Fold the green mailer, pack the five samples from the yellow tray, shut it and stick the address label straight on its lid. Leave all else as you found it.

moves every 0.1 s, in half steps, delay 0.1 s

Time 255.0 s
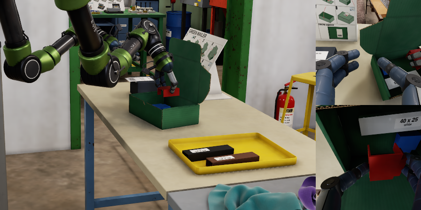C515 R514617724530594519447500585052t500495641i512563646m488564646e456585651 L479595771586547520523500403032t500525645i512477646m488476647e381596709

hold
hold
R500498497
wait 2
R516526501
R529554506
R532574506
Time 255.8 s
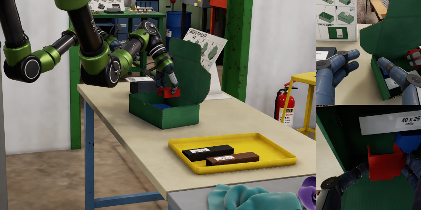C515 R516621725530594519447500585052t500495641i512563646m488564646e457584651 L478595771586547520523500403032t500525645i512477646m488476647e381596709

R526574505
R517570502
R510560500
R503548500
R502536499
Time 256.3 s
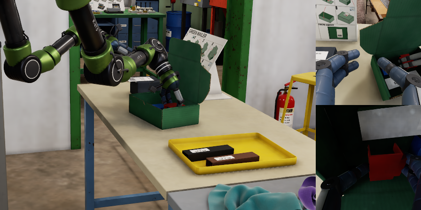C515 R520636726530594519447500585052t500495641i512563646m488564646e459584651 L479595771586547520523500403032t500525645i512477646m488476647e381596709

R499528498
R499524498
hold
R500506497
hold
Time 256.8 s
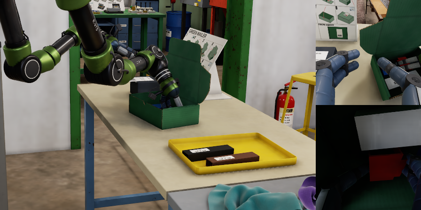C515 R520640726530593519447500585052t500495641i512563646m488564646e459584651 L479595771586547520523500403032t500525645i512477646m488476647e381596709

hold
hold
Rt500488505i500496501m500495501
Rt500490503i500495500m500494501
Rt500490503m500493501
R499498498t500492501i500497500
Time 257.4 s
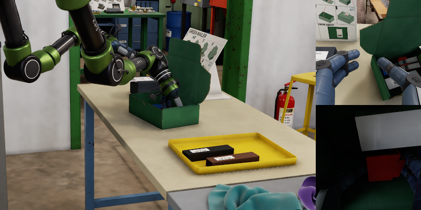C515 R521641726530594519447500585056t500488644i512560647m488560647e459584651 L479595771586547520523499403032t500525645i512477646m488476647e381596709

Rt500492501i500499500m500499500
Rt500493500i500501500m500501499
Rt500494499m500502499
Rt500494499
Rt500493500
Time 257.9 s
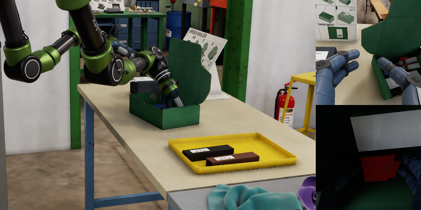C515 R520641726530594519447500585064t500477645i512558647m488558647e459584651 L479595771586547520523499403032t500525645i512477646m488476647e381596709

Rt500491501
Rt500489501
Rt500488501
Rt500489500
Rt500490500
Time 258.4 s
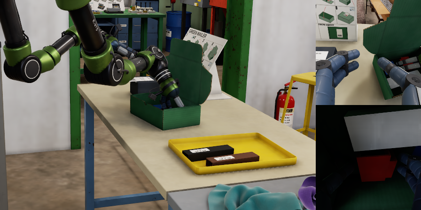C515 R520641726530594519447500585078t500464646i512559647m488559646e459584651 L479595771586547520523499403032t500525645i512477646m488476647e381596709

hold
hold
R498492501
R495484504
R495470504t500498499
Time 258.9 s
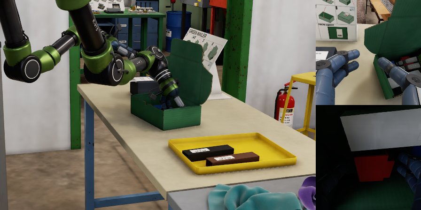C515 R520641726530594519447500585087t500455646i512559647m488559646e459584652 L479595771586547520523499403032t500525645i512477646m488476647e381596709

R496456501
R498434497t500499500
R496416491
R493398488
R493396488
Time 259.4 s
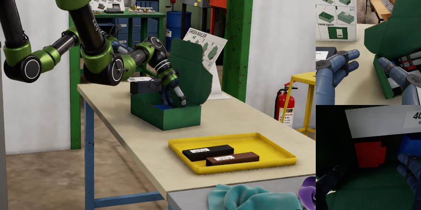C515 R520630726530593519447500585089t500453645i512559647m488559646e459584652 L479595771586547520523499403032t500525645i512477646m488476647e381596709

R494424489
R498460494
R499488496
hold
hold
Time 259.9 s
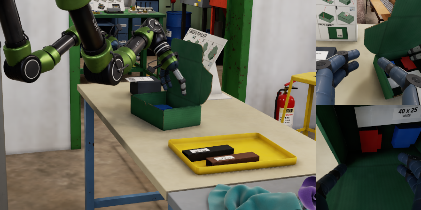C515 R519616725530594519447500585089t500453645i512559647m488559646e459583652 L479595771586547520523499403032t500525645i512477646m488476647e381596709

R510496453502500499500t500504500i500496500m500495500
R520492410504498499500t500512500i500488500m500487500
R529488376506498498500m500487500
R531486367t500505500i500488500m500488500
R531488367502498499500t500503500i500488500m500488500
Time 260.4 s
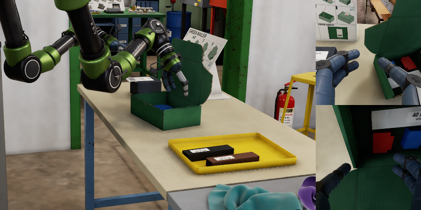C515 R522615713530593521446498584070t500462645i512550647m488548646e458589643 L478595771586547520523499403032t500525645i512477646m488476647e381596709

R530490370i500488500m500488500
R535492374496500501500t500503500i500499500m500499500
R538494374492504503500t500507499i500498500m500498500
R542498376488506504500t500501500
R545502376486506505500t500504499i500494499m500494499
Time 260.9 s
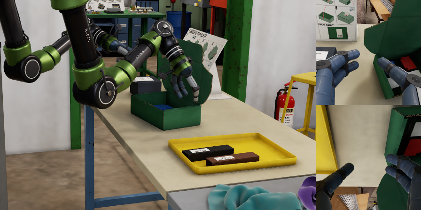C515 R530612682529594520446499584053t500468645i512539647m488538646e455596624 L479595771586547520523499403032t500525645i512477646m488476647e381596709

R549504378486508508500t500497501i500497500m500497500
R551506377486508508500i500497500m500498500
R552506379486510511500
R552508379486510511500
R552506379485510514500
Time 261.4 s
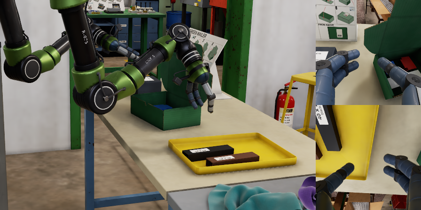C515 R541614655523597509451504587052t500466646i512534647m488534646e457596618 L479595771586547520523500403032t500525645i512477646m488476647e381596709

R552506379485510514500
R552506379485510516500
R552506379485510516500
R552506379484508519500
R549506386486508518500
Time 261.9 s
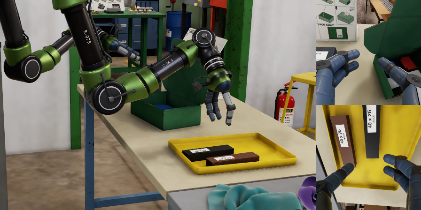C515 R553616628511599497456508590052t500466646i512534647m488534646e466594615 L479595771586547520523500403032t500525645i512477646m488476647e381596709

R533504420491506514500
R516500461
hold
hold
R497498500
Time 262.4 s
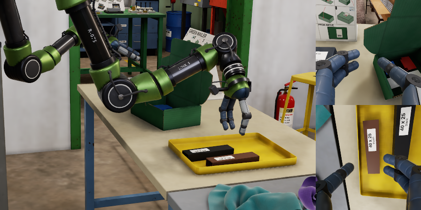C515 R559616616503600492459509591052t500466646i512534647m488534646e472592614 L479595771586547520523500403032t500525645i512477646m488476647e381596709

hold
hold
R498534501
R497570502
R495594504
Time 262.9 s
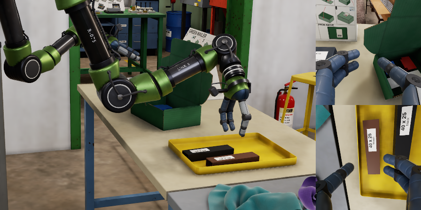C515 R558622616503600491459509591052t500466646i512534647m488534646e470593613 L479595771586547520523500403032t500525645i512477646m488476647e381596709

R495590504
R494574502
R496556501
R497538500
R497528500
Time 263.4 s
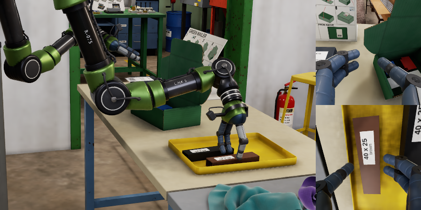C515 R558637616503600491459509591052t500466646i512534647m488534646e467594613 L479595771586547520523500403032t500525645i512477646m488476647e381596709

R497516500
hold
R499502498
hold
Rt500498499
Rt500504499i500496500m500496500
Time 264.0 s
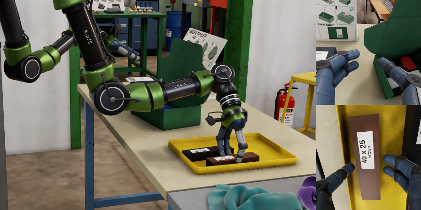C515 R558639617503600491459509591050t500467646i512534647m488534646e466594613 L479595771586547520523500403032t500525645i512477646m488476647e381596709

Rt500505500i500495500
Ri500495500m500496500
Rt500504500i500495500m500496500
Rt500505500i500495500m500496500
Rt500505500i500495500m500496500
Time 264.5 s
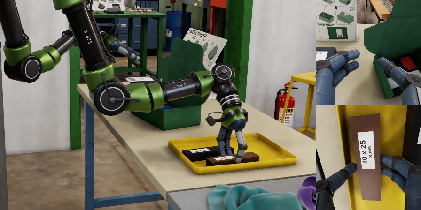C515 R558640616503600492459509591040t500472645i512528647m488529646e466594613 L479595771586547520523500403032t500525645i512477646m488476647e381596709

Rt500499500i500500499m500496500
Rt500502499i500497499m500499500
Rt500507498i500494499m500496499
Rt500512497i500492499m500494499
Rt500512497i500492498m500493498
Ri500491498m500492498
hold
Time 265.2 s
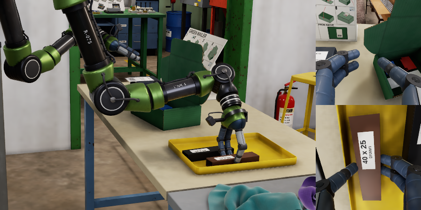C515 R558640616503600492459509591036t500474645i512527647m488527646e466594613 L479595771586547520523500403032t500525645i512477646m488476647e381596709

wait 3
R497498500
hold
hold
R497482500
R497462500
R499438498
R500422500
R498412507500494500500
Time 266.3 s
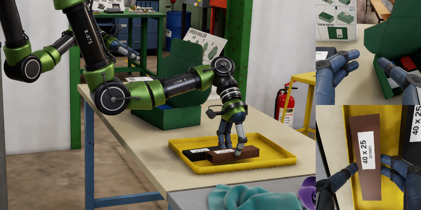C515 R558631616503600492459509591036t500474645i512527647m488527646e467594613 L479595771586547520523500403032t500525645i512477646m488476647e381596709

R493412518500488500500
R486426538500476500500
R477444557500466500500
R470466577500454500500
R465480591500448500500
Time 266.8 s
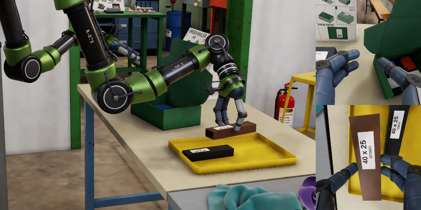C515 R555616626505600492442509581036t500474645i512527647m488527646e466594615 L479595771586547520523500403032t500525645i512477646m488476647e381596709

R463490598500442500500
R461494602500442500500
R463494600502440499500
R463492600503440500500
R461494599503440500500
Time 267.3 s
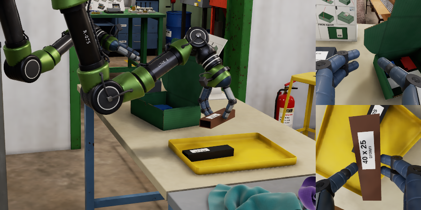C515 R548615646508600494415510552036t500474645i512527647m488527646e461595617 L479595771586547520523500403032t500525645i512477646m488476647e381596709

R461492599501442502500
R463494600502442499500
R463492600502442499500
R461494599502444499500
R460494600503446500500
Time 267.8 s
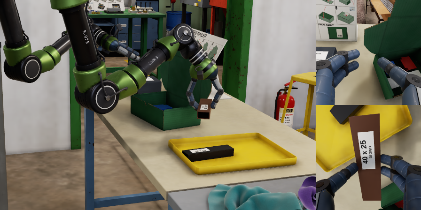C515 R540614668509600498401509509036t500474645i512527647m488527646e457596620 L479595771586547520523500403032t500525645i512477646m488476647e381596709

R459498598501452502500
R456500598501460502500
R451502599501468502500
R449504598503474500500
R449504598503476500500
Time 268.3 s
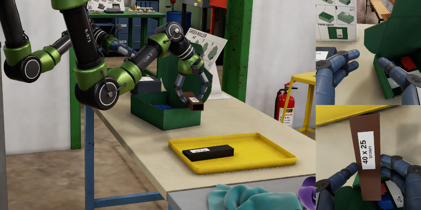C515 R530614690509600501403509477036t500474645i512527647m488527646e456595625 L479595771586547520523500403032t500525645i512477646m488476647e381596709

R449504598502478499500
R449506598502478499500
R449504598500478500500
R447506597501478502500
R449504598501478502500
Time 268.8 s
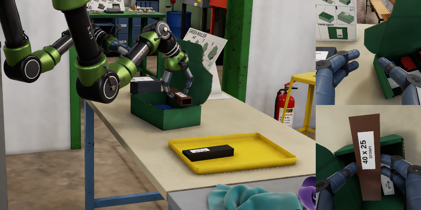C515 R518615715509600503409509459036t500474645i512527647m488527646e456592636 L479595771586547520523500403032t500525645i512477646m488476647e381596709

R449506598503480500500
R451504592503480500500
R465502564
hold
hold
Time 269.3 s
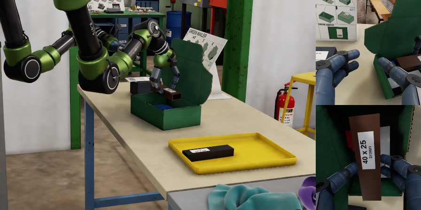C515 R509617732508600504415509449036t500474645i512527647m488527646e456588644 L479595771586547520523499403032t500525645i512477646m488476647e381596709

hold
hold
hold
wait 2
R500498497
hold
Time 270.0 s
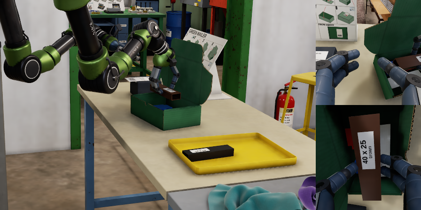C515 R509617732508600505415509449036t500474645i512527647m488527646e456588645 L479595771586547520523499403032t500525645i512477646m488476647e381596709

hold
R510502503508500487500
R522508509514500475500
R524518512517498470500
R524526512515498474500
R519542508511500482500
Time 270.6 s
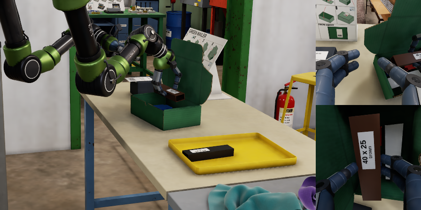C515 R513619734521597512417524450036t500474645i512527647m488527646e454590642 L479595771586547520523499403032t500525645i512477646m488476647e381596709

R514554505
R507554502
R502544499
R500534497
R499526496
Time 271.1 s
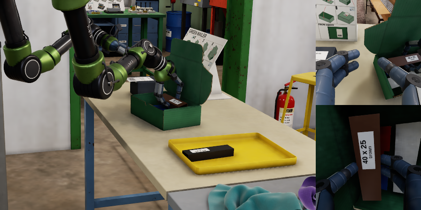C515 R515630736526595516418530451036t500474645i512527647m488527646e453591639 L479595771586547520523499403032t500525645i512477646m488476647e381596709

R500516497
hold
hold
hold
Rt500505499i500495499m500496499
Rt500501500i500500501m500500501
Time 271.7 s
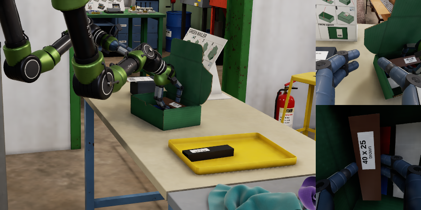C515 R515632735526595516419531451036t500474645i512527647m488527646e453591639 L478595771586547520523500403032t500525645i512477646m488476647e381596709

Rt500499500i500502500m500502500
Rt500498500i500503500m500503500
Rt500497500i500504500m500504500
Rt500496500i500504500m500504500
Rt500496500i500502500m500502500
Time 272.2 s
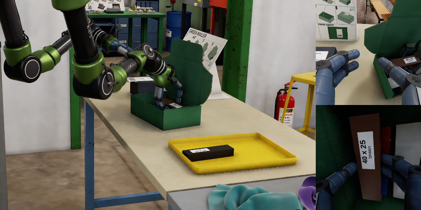C515 R515632735526595516419530451042t500471645i512530647m488530647e453591639 L479595771586547520523499403032t500525645i512477646m488476647e381596709

hold
Rt500498500
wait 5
R498492497
R498478497
R496458495498500504500
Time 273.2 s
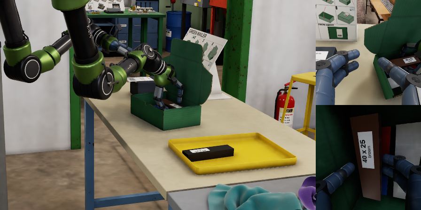C515 R515632735526595516419531451048t500467645i512532647m488532647e452591638 L479595771586547520523499403032t500525645i512477646m488476647e381596709

R496442495494500512500
R498432487490502520500
R501430472489508528500
R509436446492518529500
R519454416501530524500
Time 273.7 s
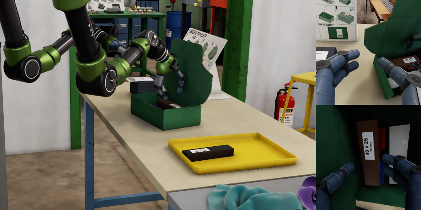C515 R515619732514598510414518452048t500467645i512532647m488532647e456589642 L479595771586547520523499403032t500525645i512477646m488476647e381596709

R529470391508540517500
R535484376513546510500
R536488371513550508500
R537492370515554506500
R539492371512556506500
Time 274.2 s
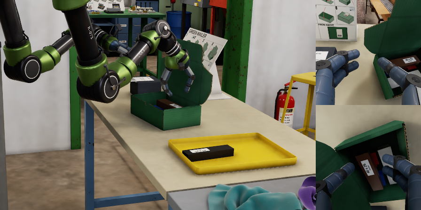C515 R521614711507599514403510478048t500467645i512532647m488532647e456593632 L479595771586547520523500403032t500525645i512477646m488476647e381596709

R539492371512556506500
R536494371512556506500
R533496370511558504500
R530502370509560506500
R529506371508560507500
